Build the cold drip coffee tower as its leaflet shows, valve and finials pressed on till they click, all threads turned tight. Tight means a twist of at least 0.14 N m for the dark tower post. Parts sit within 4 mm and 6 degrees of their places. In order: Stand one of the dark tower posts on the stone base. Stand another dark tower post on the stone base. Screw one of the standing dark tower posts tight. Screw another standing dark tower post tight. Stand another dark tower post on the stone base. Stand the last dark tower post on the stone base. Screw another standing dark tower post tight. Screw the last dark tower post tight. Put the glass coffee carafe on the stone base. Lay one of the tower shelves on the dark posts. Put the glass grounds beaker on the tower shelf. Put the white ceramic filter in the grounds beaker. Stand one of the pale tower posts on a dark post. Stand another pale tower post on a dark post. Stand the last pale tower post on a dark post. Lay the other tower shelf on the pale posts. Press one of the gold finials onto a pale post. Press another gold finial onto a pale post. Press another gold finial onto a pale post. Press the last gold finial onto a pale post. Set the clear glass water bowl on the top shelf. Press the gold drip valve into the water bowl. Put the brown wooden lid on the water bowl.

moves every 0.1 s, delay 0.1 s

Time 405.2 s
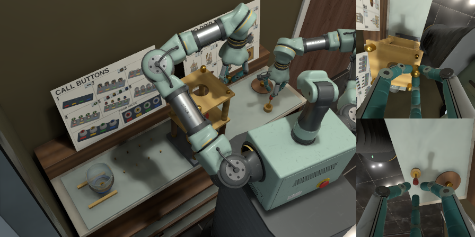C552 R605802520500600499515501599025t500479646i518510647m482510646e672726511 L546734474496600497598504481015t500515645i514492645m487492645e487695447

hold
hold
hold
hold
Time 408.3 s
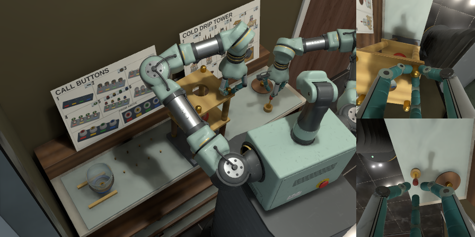C552 R604802520500600499515501599025t500479646i518510647m482510646e672726511 L546747474497600498598503480015t500515644i514492644m487492645e485705451

hold
hold
hold
hold
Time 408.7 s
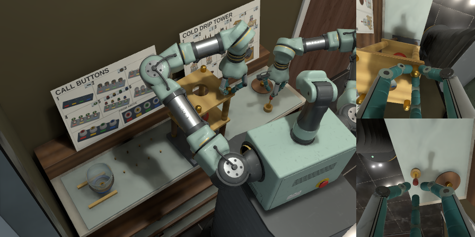C552 R604801520500600499515501599025t500479646i518510647m482510646e672726511 L546747473497600498598503480015t500515644i514492645m487492645e485704451

hold
L500500498
L500502498
L500503498
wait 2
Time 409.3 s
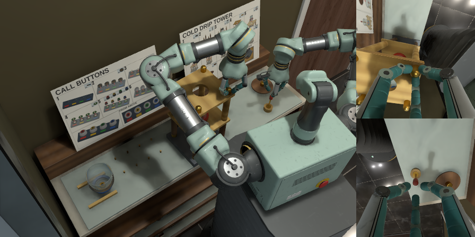C552 R604801520500600499515501599025t500479646i518510647m482510646e672726511 L546747473497600498598503480015t500515644i514492645m487492645e485705451

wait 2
L499500499500499500500t500486493i482510489m518510489
Lt500501500i499500500m501500500
Lt500501500i501499500m499500500
L500498498t500502500i502499500m498499500
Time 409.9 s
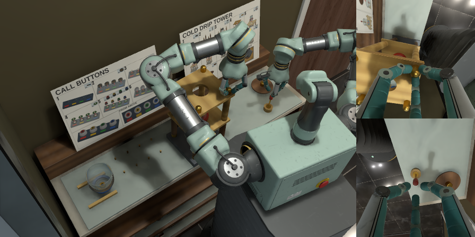C552 R604801520500600499515501599025t500479646i518510647m482510646e672726511 L546747473497600498598503481017t500516645i514492645m486492645e485705451

L500485498t500503500i502499500m497499500
L499468498t500509500i507496500m492496500e505480493
L496446496t500518501i516491501m484491501e506464484
L490433492t500524501i521488501m479488501e505455475
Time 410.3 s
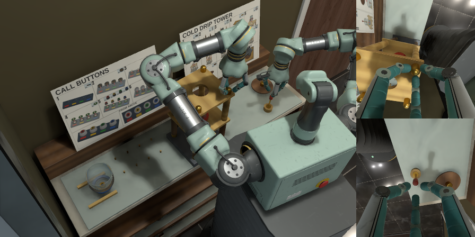C552 R604802520500600499515501599025t500479646i518510647m482510646e672726511 L546744474496600498598503481025t500521645i518490645m482490645e485702450

L474439481t500527501i524486501m476486501
L457456470t500528500i524486500m475486500
L442485462500500499500t500521500i520489500m480488500
L434508458t500512500
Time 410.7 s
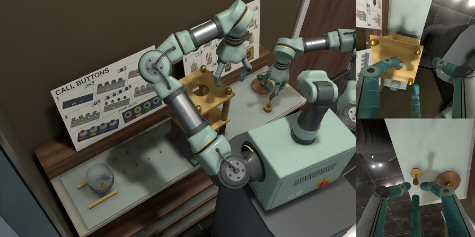C552 R605801520500600499515501599025t500479646i518510647m482510646e672726511 L540726470496600498598503481087t500553647i544474647m456475647e483690440

L432525457
L433533457
L435536457500500500500
L435536457
